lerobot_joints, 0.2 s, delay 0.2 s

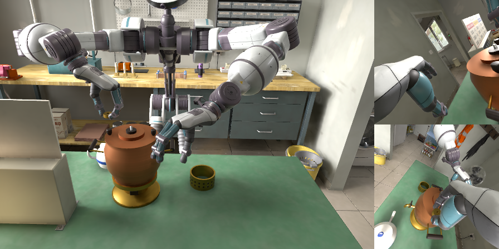R joints 115 56 -86 101 112 -64 -34, 698 -180 1132, 0 0 -100, 25 97 0, 20, tips 21 38 153, 30 78 154, 5 79 154. L joints 127 38 -123 90 58 -1 46, 892 51 1078, 35 -35 -87, -61 61 -50, 100, tips 21 2 153, 29 -118 155, 6 -118 155. Torso joints 486. Base. Camera 1518 78 1482, -90 2 -43, 1 100 2
{"right_j1.pos": 115.0, "right_j2.pos": 55.7, "right_j3.pos": -86.1, "right_j4.pos": 101.1, "right_j5.pos": 112.3, "right_j6.pos": -63.8, "right_j7.pos": -33.7, "right_grip.pos": 17, "right_thumb_x.pos": 21.4, "right_thumb_y.pos": 37.8, "right_thumb_z.pos": 152.7, "right_index_x.pos": 29.8, "right_index_y.pos": 77.8, "right_index_z.pos": 154.4, "right_middle_x.pos": 5.3, "right_middle_y.pos": 79.4, "right_middle_z.pos": 154.0, "left_j1.pos": 127.4, "left_j2.pos": 38.0, "left_j3.pos": -122.8, "left_j4.pos": 89.5, "left_j5.pos": 57.6, "left_j6.pos": -0.5, "left_j7.pos": 45.8, "left_grip.pos": 84, "left_thumb_x.pos": 21.1, "left_thumb_y.pos": 2.5, "left_thumb_z.pos": 152.8, "left_index_x.pos": 29.5, "left_index_y.pos": -118.3, "left_index_z.pos": 154.7, "left_middle_x.pos": 5.8, "left_middle_y.pos": -118.3, "left_middle_z.pos": 154.9, "t1.pos": 485.5, "forward.pos": 0.0, "left.pos": 0.0, "turn_left.pos": 0.0}

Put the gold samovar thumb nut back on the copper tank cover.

{"right_j1.pos": 114.5, "right_j2.pos": 44.3, "right_j3.pos": -84.6, "right_j4.pos": 91.5, "right_j5.pos": 115.2, "right_j6.pos": -67.7, "right_j7.pos": -41.7, "right_grip.pos": 5, "right_thumb_x.pos": 23.4, "right_thumb_y.pos": 58.2, "right_thumb_z.pos": 146.5, "right_index_x.pos": 29.3, "right_index_y.pos": 64.7, "right_index_z.pos": 150.1, "right_middle_x.pos": 6.0, "right_middle_y.pos": 72.6, "right_middle_z.pos": 152.0, "left_j1.pos": 127.3, "left_j2.pos": 38.1, "left_j3.pos": -122.6, "left_j4.pos": 89.6, "left_j5.pos": 57.5, "left_j6.pos": -0.8, "left_j7.pos": 45.8, "left_grip.pos": 84, "left_thumb_x.pos": 21.1, "left_thumb_y.pos": 2.4, "left_thumb_z.pos": 152.9, "left_index_x.pos": 29.5, "left_index_y.pos": -118.5, "left_index_z.pos": 154.6, "left_middle_x.pos": 5.8, "left_middle_y.pos": -118.5, "left_middle_z.pos": 154.9, "t1.pos": 485.4, "forward.pos": 0.0, "left.pos": -0.1, "turn_left.pos": 0.0}
